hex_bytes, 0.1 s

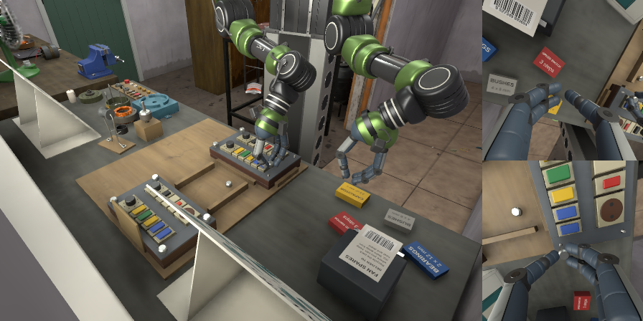R 64 464 634, 0 100 0, 79 0 61, 9, tips 0 -13 145, 12 13 146, -12 12 147. L 241 429 527, -24 97 -5, -90 -20 40, 5, tips 0 12 146, 12 -10 147, -12 -10 147. Base. Camera 558, -2 59 81, 100 3 0

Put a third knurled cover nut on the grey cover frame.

8047EF82C800800800FFF800800800800800800800800800800800800800800800F57800800800800800800800800800800800800
